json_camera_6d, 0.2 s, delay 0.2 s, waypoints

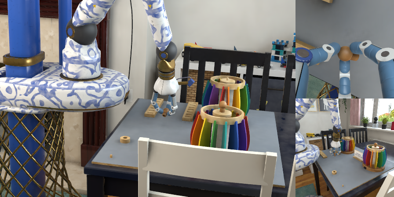R 71 43 1821, 2 83 56, -42 51 -75, 19, tips 0 -16 146, 15 9 146, -16 9 146. Base. Camera 640, 4 -95 -29
{"arm": {"position": [0.071, 0.043, 1.821], "rotation": [0.907, 0.219, -0.359, -0.420, 0.514, -0.748], "gripper": 0.019, "thumb": [0.000, -0.016, 0.146], "index": [0.015, 0.009, 0.146], "middle": [-0.016, 0.009, 0.146]}, "base": [0.000, 0.000, 0.000]}

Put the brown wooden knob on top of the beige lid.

{"arm": {"position": [0.071, 0.043, 1.811], "rotation": [0.940, 0.186, -0.287, -0.320, 0.776, -0.544], "gripper": 0.004, "thumb": [0.000, -0.006, 0.141], "index": [0.002, 0.001, 0.139], "middle": [-0.003, 0.002, 0.139]}, "base": [0.000, 0.000, 0.000]}
